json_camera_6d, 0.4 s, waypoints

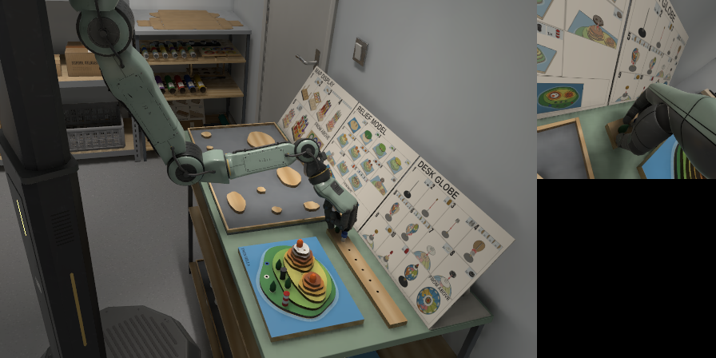R 212 144 1420, -4 86 52, 84 31 -45, 12, tips 19 35 149, 20 78 150, 8 52 89, -14 49 79. Base. Camera 904, 8 -84 -54
{"arm": {"position": [0.212, 0.144, 1.420], "rotation": [0.542, -0.415, 0.731, 0.839, 0.308, -0.448], "gripper": 0.012, "thumb": [0.019, 0.035, 0.149], "index": [0.020, 0.078, 0.150], "middle": [0.008, 0.052, 0.089], "ring": [-0.014, 0.049, 0.079]}, "base": [0.000, 0.000, 0.000]}

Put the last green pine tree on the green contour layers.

{"arm": {"position": [0.212, 0.144, 1.420], "rotation": [0.542, -0.415, 0.730, 0.839, 0.309, -0.448], "gripper": 0.001, "thumb": [0.019, 0.041, 0.149], "index": [0.022, 0.070, 0.151], "middle": [0.007, 0.052, 0.090], "ring": [-0.014, 0.048, 0.079]}, "base": [0.000, 0.000, 0.000]}
